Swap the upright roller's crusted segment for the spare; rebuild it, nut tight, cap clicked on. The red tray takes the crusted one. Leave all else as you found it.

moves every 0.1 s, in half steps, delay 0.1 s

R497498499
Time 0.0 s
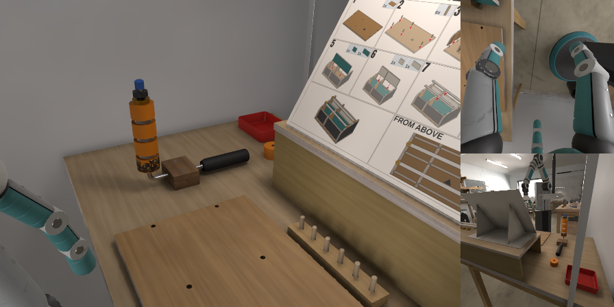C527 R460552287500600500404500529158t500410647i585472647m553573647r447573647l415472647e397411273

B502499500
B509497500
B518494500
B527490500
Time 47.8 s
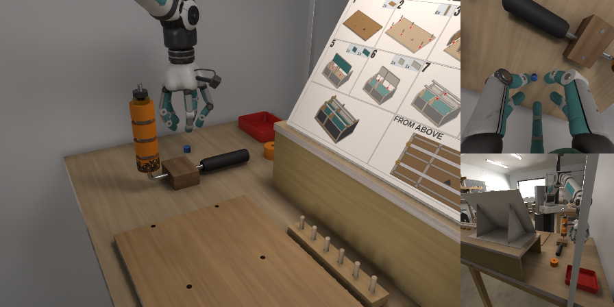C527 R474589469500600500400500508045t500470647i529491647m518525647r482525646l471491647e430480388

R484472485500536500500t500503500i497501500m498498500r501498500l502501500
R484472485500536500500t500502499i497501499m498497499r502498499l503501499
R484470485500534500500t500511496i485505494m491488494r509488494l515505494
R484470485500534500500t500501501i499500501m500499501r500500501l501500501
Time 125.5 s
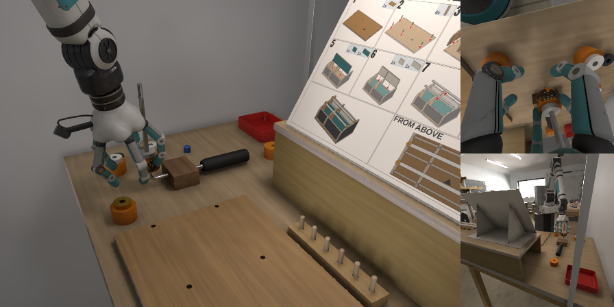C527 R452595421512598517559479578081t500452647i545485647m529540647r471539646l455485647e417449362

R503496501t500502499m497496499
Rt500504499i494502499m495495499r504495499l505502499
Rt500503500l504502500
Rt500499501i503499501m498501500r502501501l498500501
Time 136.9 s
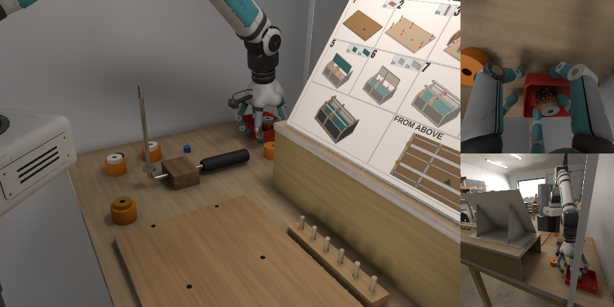C527 R525606492507598517530481594077t500454647i544486647m528538647r473537646l456486647e465485419

R498500494t500499500i501499500m486499497r513500498l498499500
Rt500496500i504499500m489502498r511503498l496499500
R498496494t500499500i501500500m488501498r512501498l499499500
R498496494t500495500i505499500m490504498r509504498l496498500
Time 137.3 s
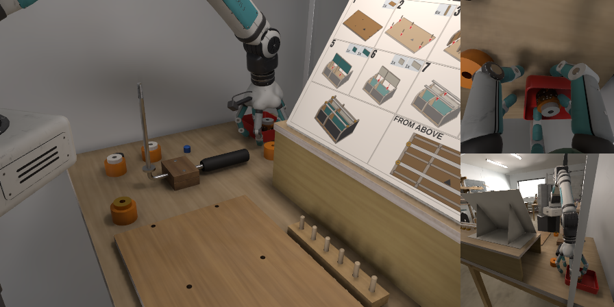C527 R525606491507598517529481594083t500450647i547485647m528540646r472541647l453485647e465484419

R498498494t500499500i501500500m490502498r510501498l499499500
R498498494t500496500i504498500m493504498r508504498l496499500
R498498494t500499500i502499500m492501499r508501499l498500500
R498496494t500496500i505498500m495503499r505503499l495499500
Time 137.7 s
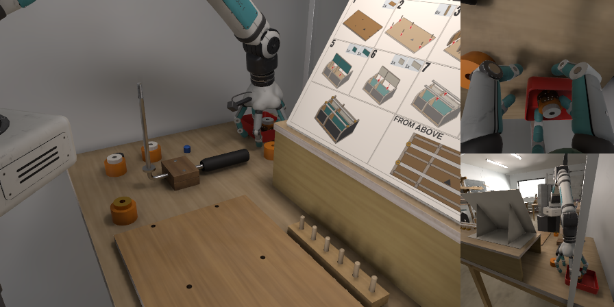C527 R525606490507598517529481594090t500447647i550484647m528545646r472545646l450484647e465483419

R498498494t500499500i502500500m494501499r506501499l498499500
R498498494t500496500i504499500m497504500r503503500l496498500
R496498495t500494500i505498500m499505500r501505500l495498500
Rm500506500r500505500
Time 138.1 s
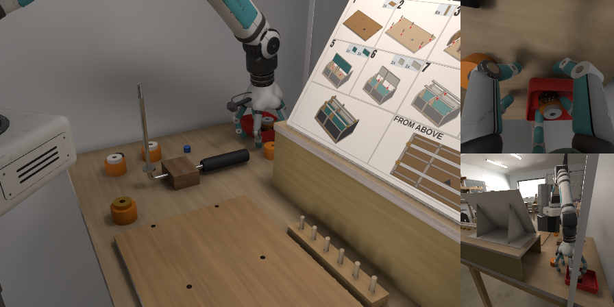C527 R525606489507598517529481594097t500443647i554483647m529548646r471548646l446482647e465483418

Rr500505500
R499498498t500499500m500503500
Rm501502500r497500500
Rr497499500
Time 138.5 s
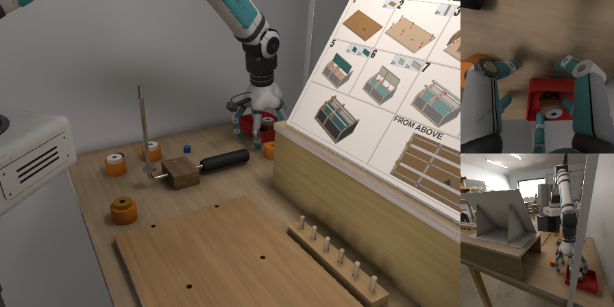C527 R525606489507598517529481594105t500440647i557481647m530553646r470552646l444481647e465483418

Rm504498500r496498500
R499494498m505496500r496497500
R499480498
R499462496t500502500i499501500m502496500r499497500l502501500
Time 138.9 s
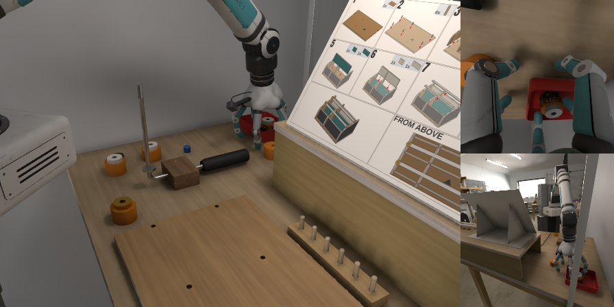C527 R525604489507598517529481594105t500440647i557481647m534550646r465549646l443481647e464482418

R502444487496504501500t500505500i495502500m498495500r502495500l505502500
R504436471491510505500t500509500i492503500m496493500r505493500l508503500
R511448443487516507500t500511500i490503500m494491500r506491500l510503500
R517472417484518508500t500511500i489504500m493490500r507491500l511504500
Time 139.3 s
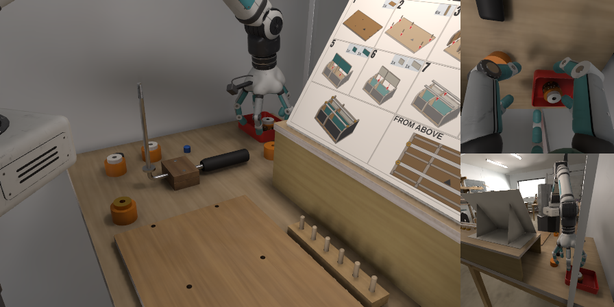C527 R526593482505599512536487592090t500448647i550484647m531543646r469543646l450484647e463475414

R518504413484518508500t500511500i489504500m493491500r507490500l511504500
R515528424486518507500t500511500i488504500m493491500r507490500l511504500
R507542453489512506500t500502499i496501499m498498499r502498499l503501499
R502536482495506504500t500504499i493502498m496495499r504495499l506502498
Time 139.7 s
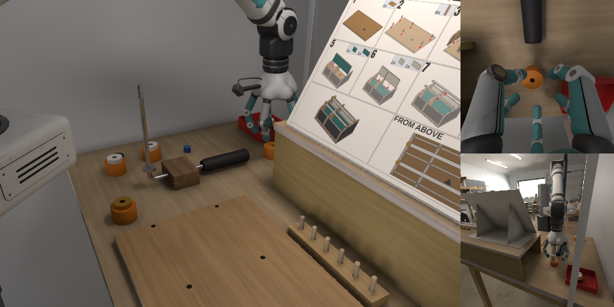C527 R529598467501600501547499588065t500460647i538488647m524533646r476533646l462488647e467476411

R499520496t500502500i498501500m499499500r501499500l502500500
Rt500504501i498501501m498497501r502497501l503501501
Rt500500501i499500500m500500501r500500501l500500501
Rt500503499i494502498m497495499r504495499l505502499
Rt500501500i499500500m499498500r501499500l501500500
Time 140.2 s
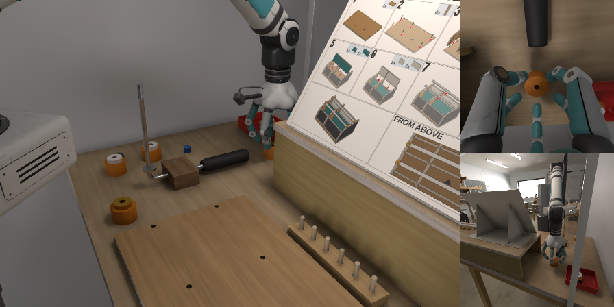C527 R529600466500600501548500588061t500462647i535489646m523532647r477531647l464488647e468478411

hold
R497500499
R497508499
R497518497498500501500
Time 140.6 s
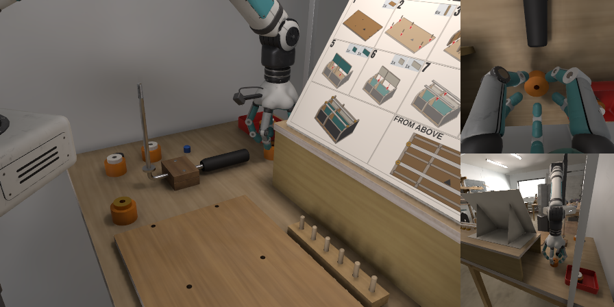C527 R529601467500600501548500588058t500463647i534489647m522530646r479530647l465489647e468478411

R499522496
R499522498
R499512498
hold
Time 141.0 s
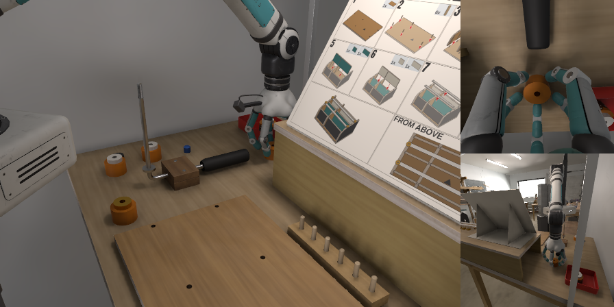C527 R529606466499600500548501588058t500463647i535489647m522530646r478530647l465489647e469481413

hold
Rt500502500i498501500m499499500r501499500l501501500
Rt500506500i495502500m497496500r503496500l505502500
Rt500509500i492503500m495493500r505493500l508503500
Rt500505500i495501500m494492500r506491500l510503500
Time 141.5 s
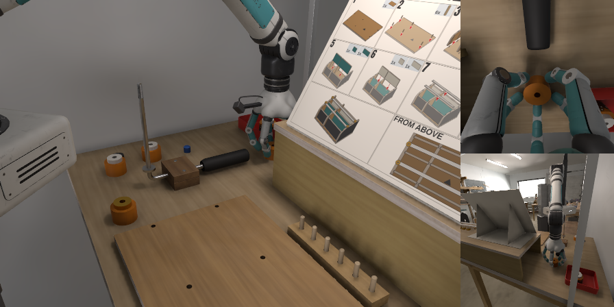C527 R529606466499600500548501588049t500469647i531490647m519527647r481527647l469490647e469481412

Rt500505500i495501500m497496500r503496500l505501500
Rt500502500i499500500m499499500r500499500l501500500
Rt500505498i493503497m496495497r503495497l506503497
Rt500509496i487504494m492490494r507490494l513505494
Rt500511495i483505492m490487492r510487492l517506492
Ri484505493
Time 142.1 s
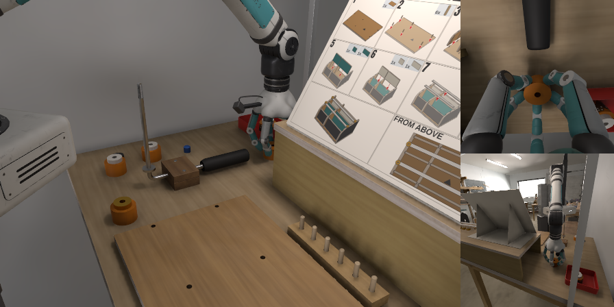C527 R529606466499600500548501588041t500473646i528491646m517523646r483523646l472491647e469481412

hold
Rm491489494r509489494
hold
R497494499
R497482499
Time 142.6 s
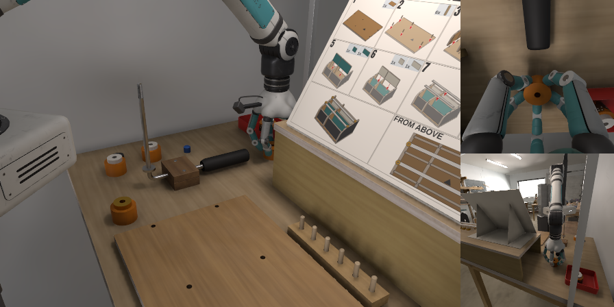C527 R529606466499600500548501588040t500473646i527491646m517523646r483522646l472491647e469480412

R496468501
R488448508501502497500
R473434518500504500500
R448436533500506500500
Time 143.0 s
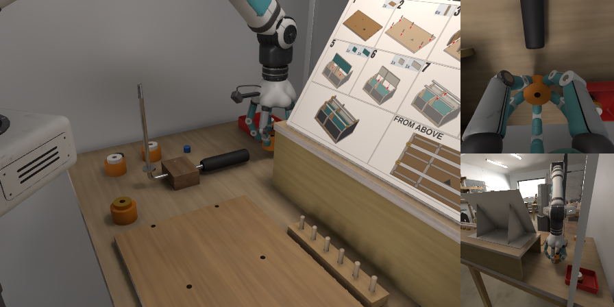C527 R526596468500600500549500587040t500473646i527491646m517523646r483522646l472491647e465474411

R432450548500506500500
R420470556500506500500
R416488558500506500500
R418512557500506500500
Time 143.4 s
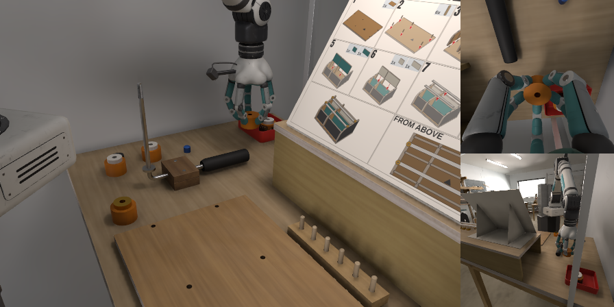C527 R510589480501600500553500585040t500473646i527491646m517523646r483522646l472491647e456469415

R425532550501506502500
R445548537501504502500
R468554522500504500500i485504493m490489494
R486548509
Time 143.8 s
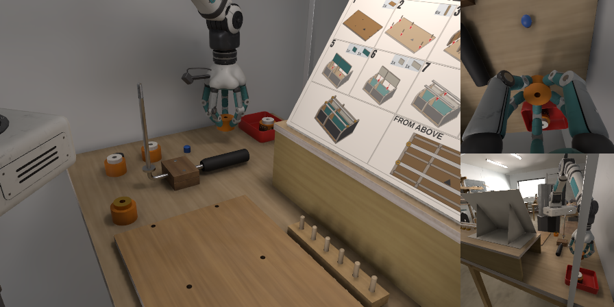C527 R498599488500600499557501582040t500473646i527491646m517523646r483522646l472491647e452474422

R496534501
R499516496
hold
R501498497
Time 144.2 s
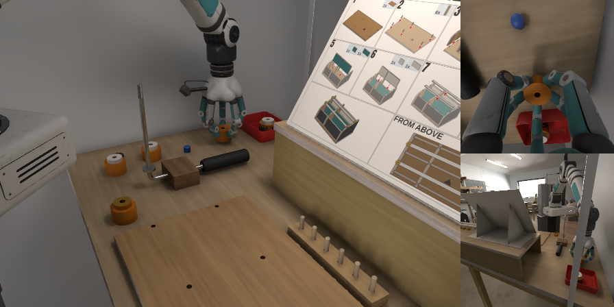C527 R497604489500600499557500582040t500473646i527491646m517523646r483522646l472491647e453476423

hold
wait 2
R499502498
R499506498
R499508498
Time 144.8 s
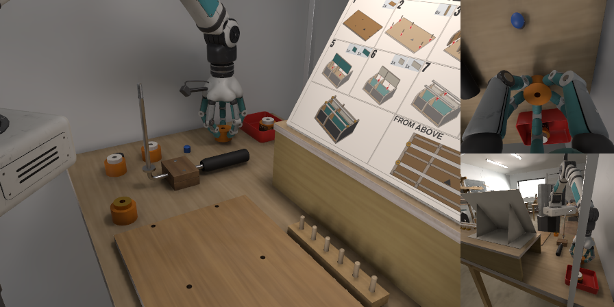C527 R497604489500600499557500582040t500473646i527491646m517523646r483522646l472491647e453477423

R499506498t500508496i488503495m492492496r507492496l512504495
Rt500503499i496501499m497497499r503497499l504501499
Rt500499500i501500500m501500500r499500500l499500500
hold
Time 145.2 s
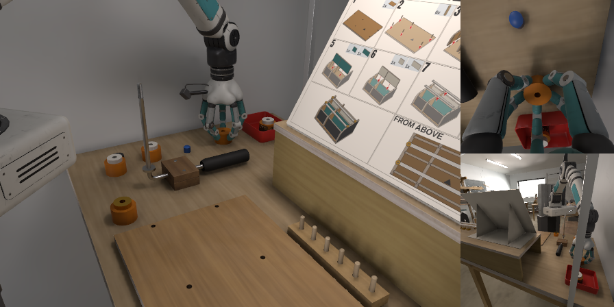C527 R497606489500600500557500582042t500472647i528491647m518524647r483523647l471491647e453477424

Rt500499500m500500499r500500499
Rt500499500i501500500m500501500r500501500l499500500
Rt500497500i503499500m501503500r499503500l497499500
Rt500493500i507497500m504506500r496506500l494498500
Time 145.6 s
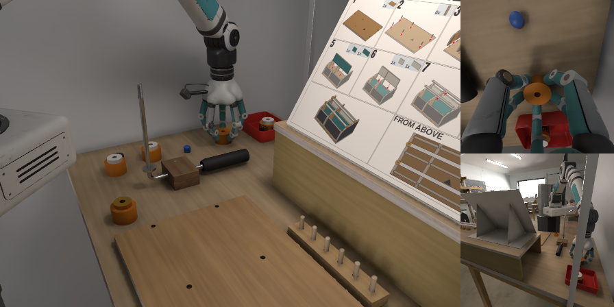C527 R497606489500600500557500582045t500470647i530491647m518525646r482525646l470490647e453477424

Rt500493500i506498500r496506500
Ri503498500r497504500
Rm501501500
hold
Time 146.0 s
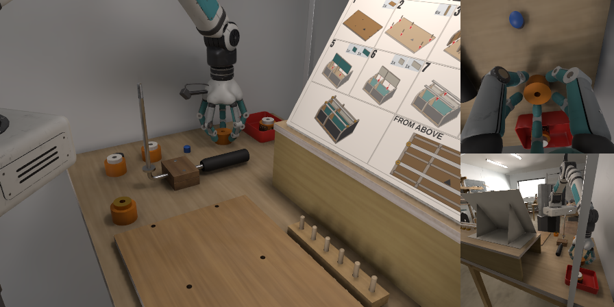C527 R497606489500600500557500582058t500463647i535488647m522530646r478530646l464489647e453477424

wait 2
R499482498
R501462497t500502500i498501500m499499500r501499500l503501499
R511446502502506499500t500505500i495502500m497497500r503496500l506502499
R524440508500514500500t500505500
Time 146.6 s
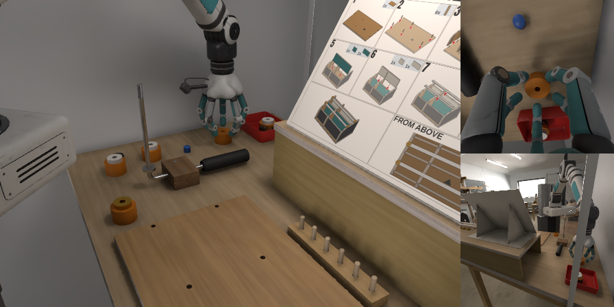C527 R498599489500600500558500581055t500465647i533489647m521529646r479529646l467489647e452474422

R552446520500522500500t500505500i495502500m497496500r503496500l505501500
R577460530500528500500m498496500r503496500
R591476535500530500500t500503499i496501499m498497499r502497499l503501499
R594488537500530500500t500507498i491503497m495493497r505493497l508503497
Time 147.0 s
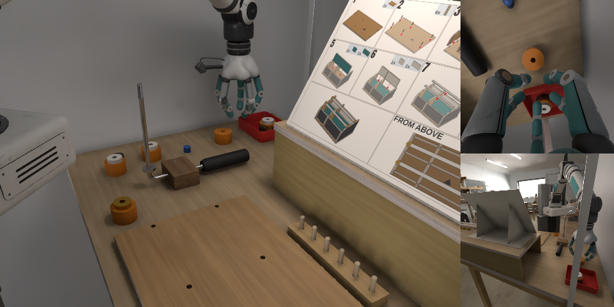C527 R513590495500600500573500569045t500470647i529491647m518525646r482524646l471491646e458481423

R586508533500528500500t500501500i499500500m500501500r500500501l500500501
R571524528502524499500t500503499i496501498m497497499r503496499l504501499
R542534517502516499500t500497501i504499502m501502502r498502502l497499502
R517532507501510497500i503499501
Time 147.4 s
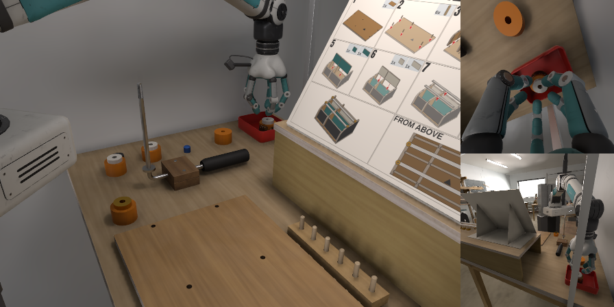C527 R528595501499600499583501555038t500473646i524492645m516522645r484521646l475492646e466501427

R503518501501504497500
hold
Rr500501500
hold
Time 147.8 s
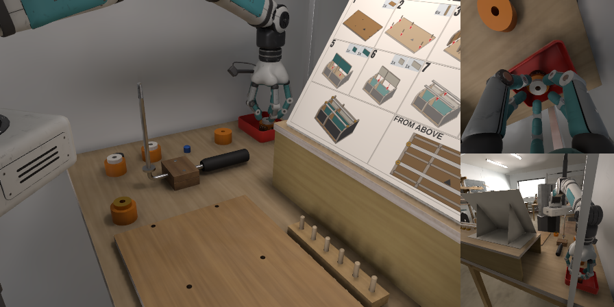C527 R528597502500600500584500554042t500471646i528491647m517524647r483524647l472491647e466503427

hold
R499504498
R499510498
R499512498
R500510500
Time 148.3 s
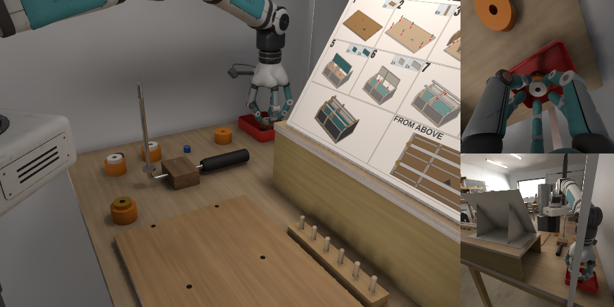C527 R528599502500600500584500554043t500471646i528491647m517524647r483524647l472491647e466504427

hold
R497500499
hold
R499498498i499500500m500499500r501499500l501500500
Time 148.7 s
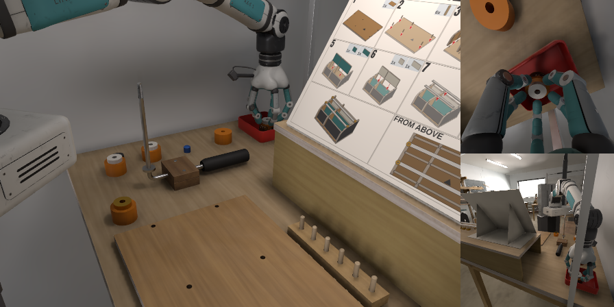C527 R528600502500600500584500554043t500471646i528491647m517524647r483524647l472491647e466505427

Rt500504499i495502498m497495498r504495498l506502498
Rt500501500i499500500m499499500r501498500l502501500
Rt500502499i498501499m498498499r502497499l503501499
R497498499t500504499i494502498m496495498r504495498l506502498
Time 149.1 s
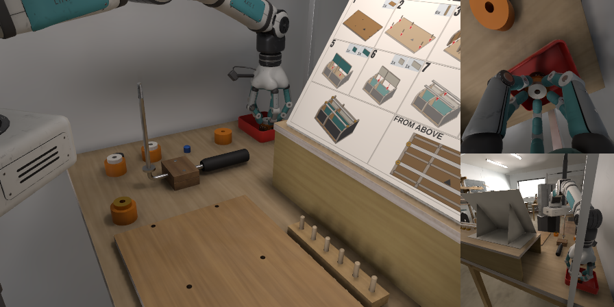C527 R528600502500600500584500554037t500473646i525492646m515521646r485521646l475492646e466505427

R497500499t500502501i499501501m499499501r501499501l501500501
R499502498t500505501i497501501m499498501r502497501l503501501
Rt500503501i503499501m499498501r498502501l498499501
Rt500505500m498496500
